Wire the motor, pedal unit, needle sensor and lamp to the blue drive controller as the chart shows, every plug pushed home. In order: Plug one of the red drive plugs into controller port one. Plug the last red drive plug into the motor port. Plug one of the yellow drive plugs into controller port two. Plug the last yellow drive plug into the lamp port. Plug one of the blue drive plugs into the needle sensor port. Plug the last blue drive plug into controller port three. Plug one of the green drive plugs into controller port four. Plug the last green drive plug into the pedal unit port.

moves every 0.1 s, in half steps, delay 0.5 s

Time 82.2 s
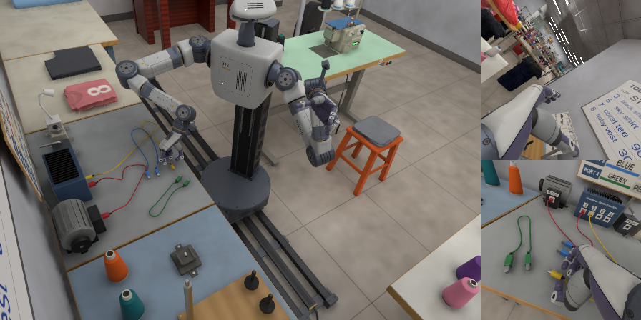C545 R449758491518594469413500450013t517527606i517566608m506543574r490540566l479539560e396698565 L569645444434487426426499567096t515512623i521394624m504394625r487393622l472396602e605732494

hold
Rt501505500i501495500
hold
Ri501495500
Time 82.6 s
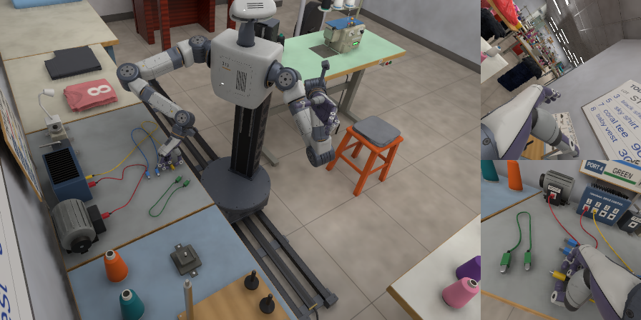C545 R449762490518594469413500450013t517527606i517566608m506543574r490540566l479539560e397700565 L569645444434487426426499567096t515512623i521394624m504394625r487393622l472396602e605732494

Ri500495500
Rt500501500i500495500
Rt499502500i500495500
Rt500503500i501495500
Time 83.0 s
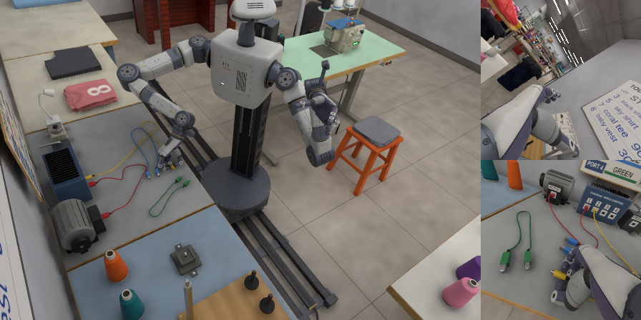C545 R449763490518593469413500450010t517529606i518564608m506543574r490540566l479539560e397701565 L569645444434487426426499567096t515512623i521394624m504394625r487393622l472396602e605732494

Rt500500499i500499499
Rt501504498i501496497m500500498r500500498l500501498
Rt501507496i501493495m500500497r500500497l501500497
R500498500t501506497i501495497m500500497l501500497
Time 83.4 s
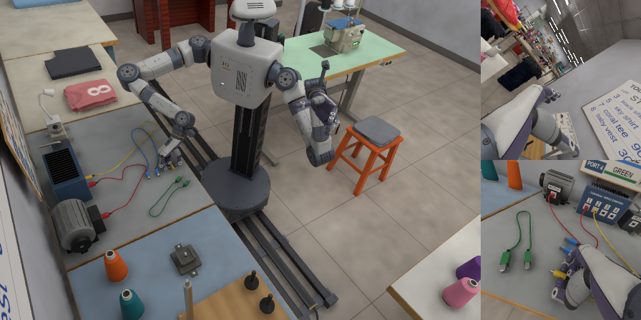C545 R449763490518593469413500450004t518532606i518559608m506543574r490540566l479539560e397701565 L569645444434487426426499567096t515512623i521394624m504394625r487393622l472396602e605732494

R500488500t500503499i501496499m500500497r500500497l501500497
R500474500m500500497r500500497e494480500
R500456500m500500497l500500498e492470499
R500444500m500500497r500500497l500500498e492464499
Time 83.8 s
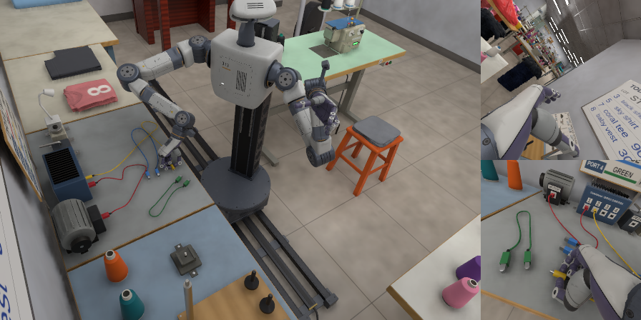C545 R449763490518594469413500450002t518534606i519557607m506543572r490540565l479539558e397701565 L569645444434487426426499567096t515512623i521394624m504394625r487393622l472396602e605732494

R500440500
R500446500m500500497r500501497l500501498
R500468500
hold
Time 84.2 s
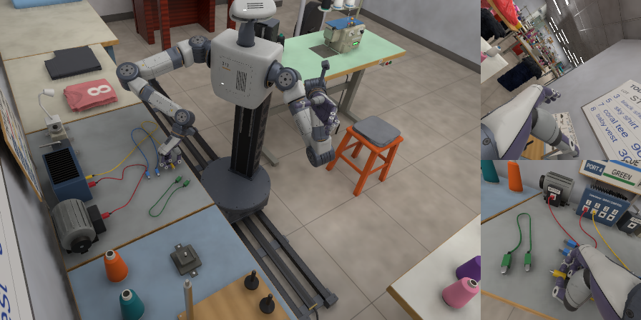C545 R449758490518593469413500450002t518534606i519557608m506543569r490540561l479539555e396697565 L569645444434487426426499567096t515512623i521394624m504394625r487393622l472396602e605732494

R500498498m500501499r499501499l500501499
hold
R500500500
R500500502i500495497r500502499
